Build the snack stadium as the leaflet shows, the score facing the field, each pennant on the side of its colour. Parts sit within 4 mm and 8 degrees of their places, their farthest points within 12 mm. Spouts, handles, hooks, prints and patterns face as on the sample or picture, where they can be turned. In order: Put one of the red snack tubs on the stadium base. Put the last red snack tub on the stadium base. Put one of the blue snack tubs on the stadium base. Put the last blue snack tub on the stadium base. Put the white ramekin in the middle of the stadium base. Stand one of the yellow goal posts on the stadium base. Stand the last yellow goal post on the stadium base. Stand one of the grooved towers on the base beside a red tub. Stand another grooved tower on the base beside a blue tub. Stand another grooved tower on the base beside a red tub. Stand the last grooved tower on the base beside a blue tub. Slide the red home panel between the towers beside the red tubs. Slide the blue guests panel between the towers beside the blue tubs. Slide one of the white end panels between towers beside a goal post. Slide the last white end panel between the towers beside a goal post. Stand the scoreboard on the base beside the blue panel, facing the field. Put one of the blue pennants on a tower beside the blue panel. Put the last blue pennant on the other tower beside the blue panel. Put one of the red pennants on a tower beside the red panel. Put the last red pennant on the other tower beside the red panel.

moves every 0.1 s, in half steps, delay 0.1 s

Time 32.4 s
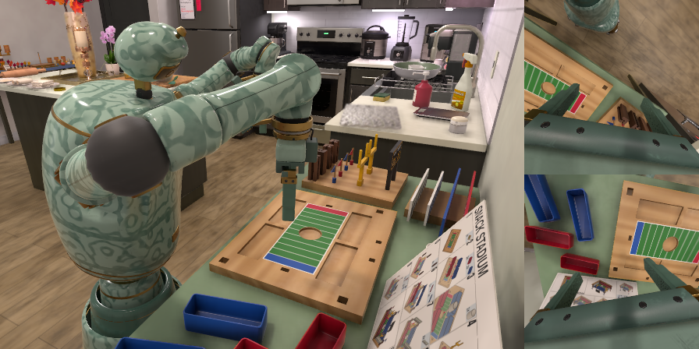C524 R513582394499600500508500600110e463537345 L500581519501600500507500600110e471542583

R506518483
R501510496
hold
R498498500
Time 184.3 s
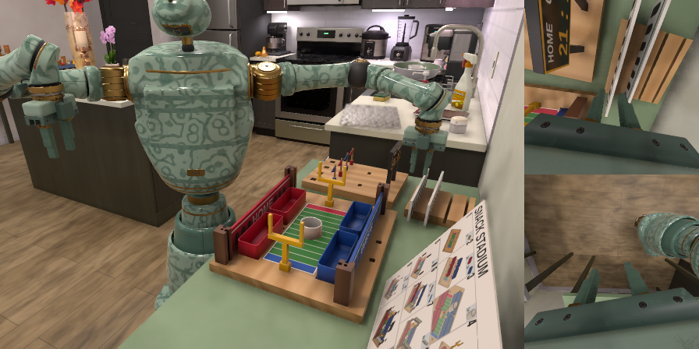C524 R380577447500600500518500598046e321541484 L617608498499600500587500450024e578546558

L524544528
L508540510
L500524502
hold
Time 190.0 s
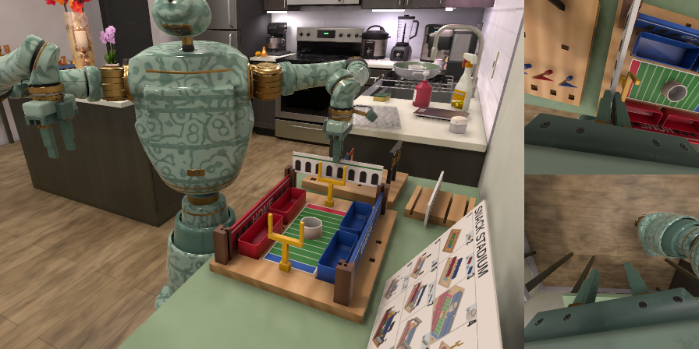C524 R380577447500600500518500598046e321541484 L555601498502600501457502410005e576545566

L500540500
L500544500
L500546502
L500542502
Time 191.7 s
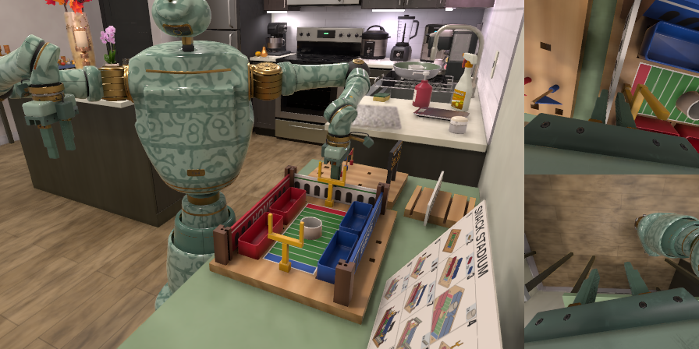C524 R381577447500600500518500598046e321541484 L555620498502600501457501410015e577548564

L500496500
L500482500
L502464500
L514452501500492500500
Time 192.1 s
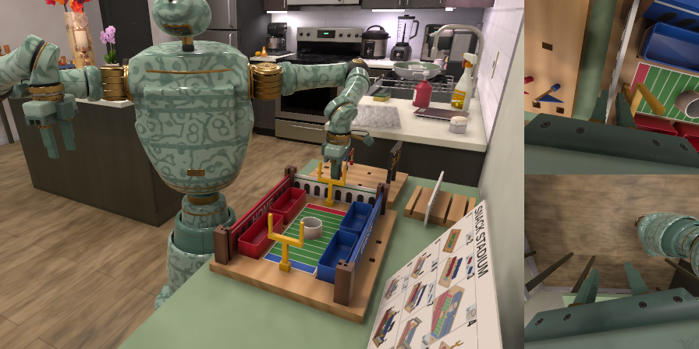C524 R381577447500600500518500598046e321541484 L555618498502600501457501410015e577547564

L534450502500482500509e493498519
L566468501500464500500e493500519
L593488499500450500500e494498515
L607498500500442500500e497496512
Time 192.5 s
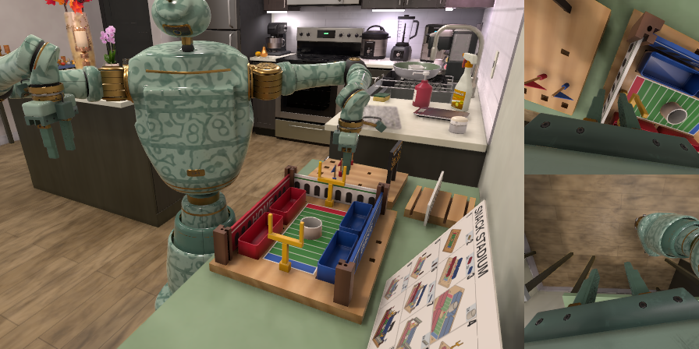C524 R380577447500600500518500598046e321541484 L565609498502600501475501403024e575547568

L608498503500440500500e499502506
L608498503500442500500
L611498501499440498500
L609498501499442498500
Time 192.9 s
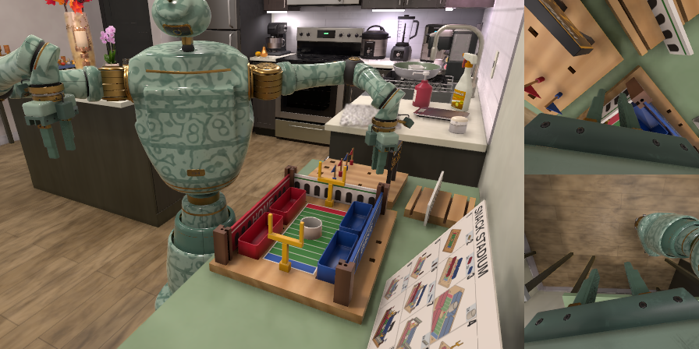C524 R380577447500600500518500598046e321542484 L588609499500600501519501402024e575547569

L606498502500442498500
L609498501500440498500
L609500501500442498500
L606500502500444498500
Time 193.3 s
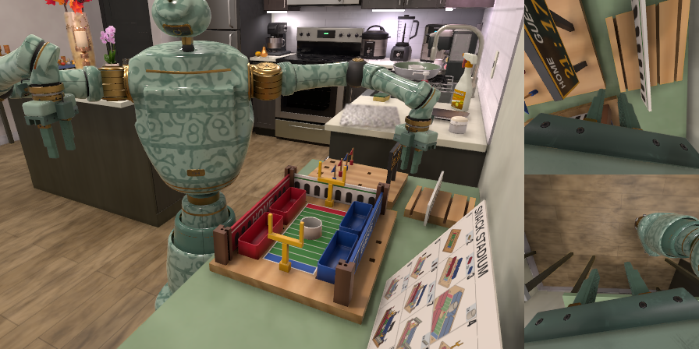C524 R380577447500600500518500598046e321541484 L612608499499600501560501420024e577547563

L600502501499446498500
L578522500499456496500
L553542500501470496500
L529546501500486498500
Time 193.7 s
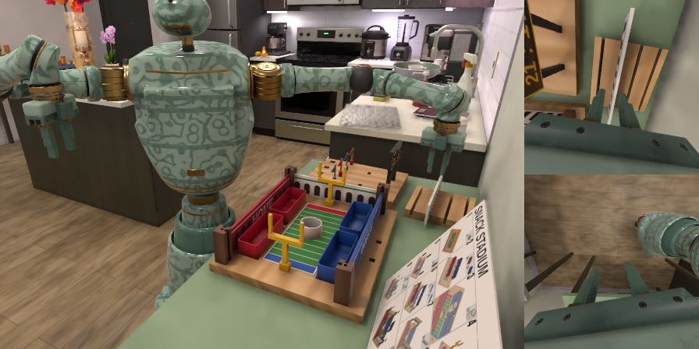C524 R381577447500600500518500598046e321541484 L630611499499600500584501446024e579550550

L510538500500496498500
L502522500
hold
L500500502
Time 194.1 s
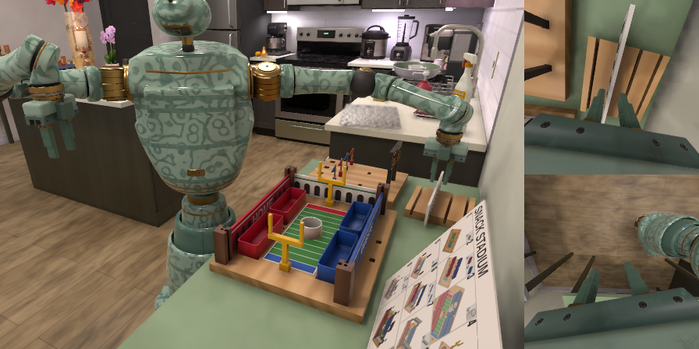C524 R380577447500600500518500598046e321541484 L633618499500600500586500449024e579552546

hold
L500502500
L497512497
L493520496500498500500
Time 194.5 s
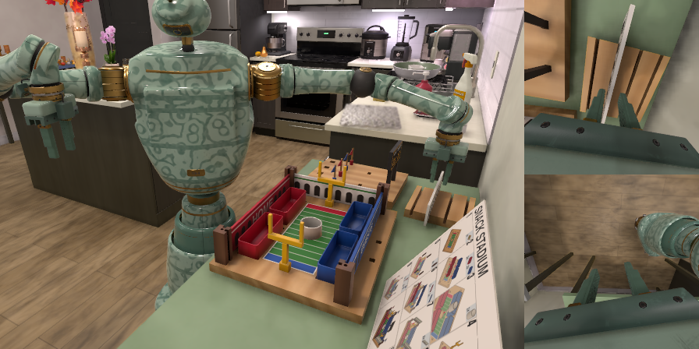C524 R380577447500600500518500598046e321541484 L633618499500600500586500449024e579552546

L494522499
L498518501500500500476
L500510502
hold
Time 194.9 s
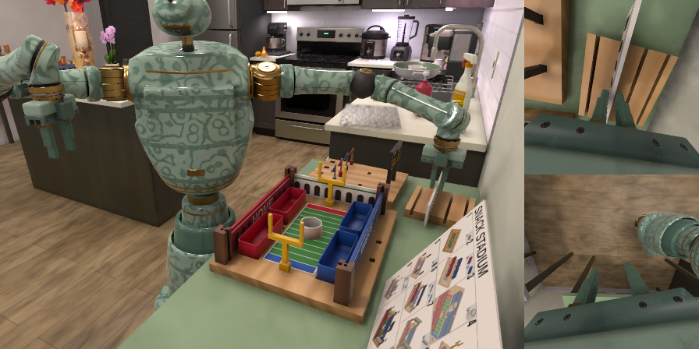C524 R381577447500600500518500598046e321541484 L632623499500600500586500450005e579552545

hold
L500498500
L500484500
L498466500
L498446500
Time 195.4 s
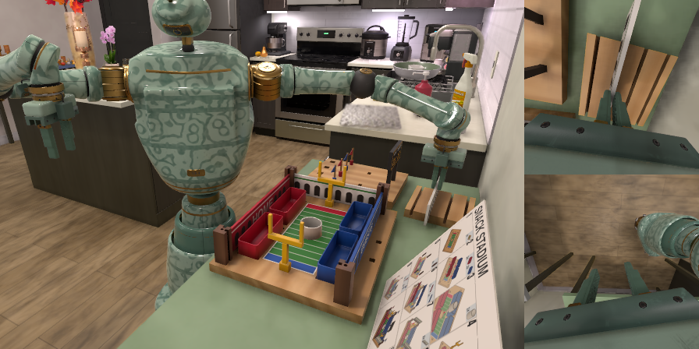C524 R381577447500600500518500598046e321541484 L632622499500600501586500449005e579552545

L500430500
L500410498
L499398498
L487392493500496500500
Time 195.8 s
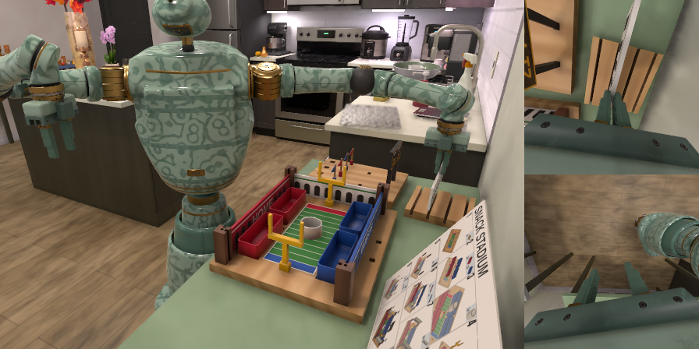C524 R381577447500600500518500598046e321541484 L632607499500600500586500449005e579550547

L474398481500490500500
L449416463500480500500
L424440445500472502500
L409468433501466502500
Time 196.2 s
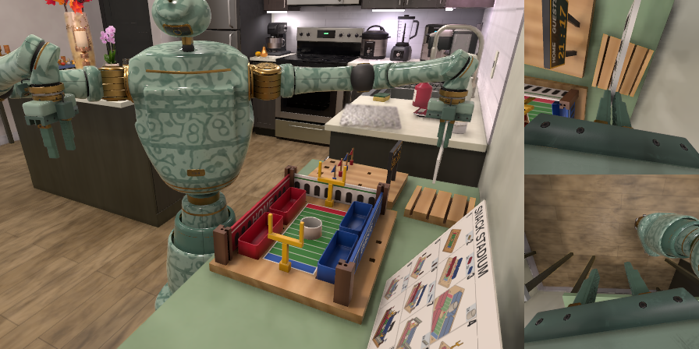C524 R381577447500600500518500598046e321541484 L626586495501600500590499456005e579548547

L403488430501464502500
L400496427500462502500
L398498427500462502500
L398498427500462502500e498502454
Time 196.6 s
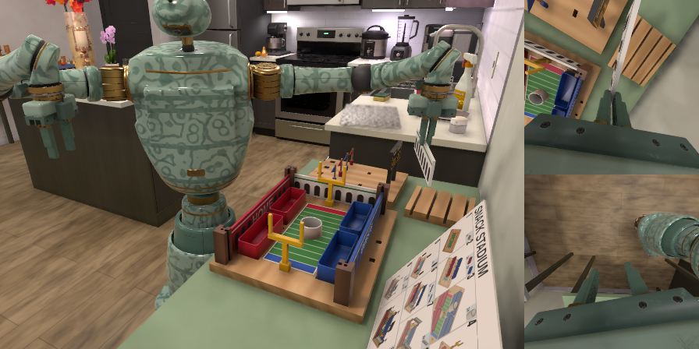C524 R381577447500600500518500598046e321541484 L607581480501600500598499481005e579549543

L398496429500462502500e496498448
L398496429500462502500e494496439
L399496429500464502500
L402496428500464502500
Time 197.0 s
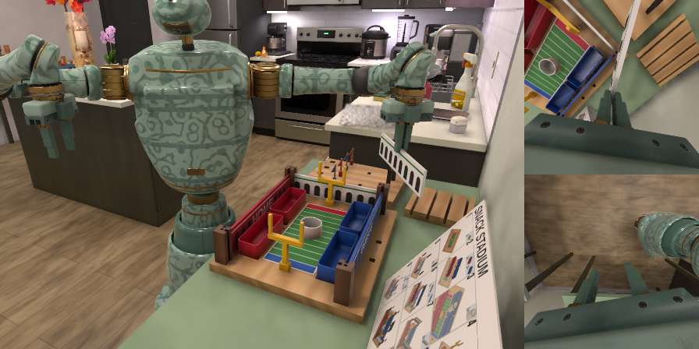C524 R381577447500600500518500598046e321541484 L585581464501600500599499510005e578549532

L403496430500464502500
L401496432500462502500
L399494429500462500500
L403494430500462500500
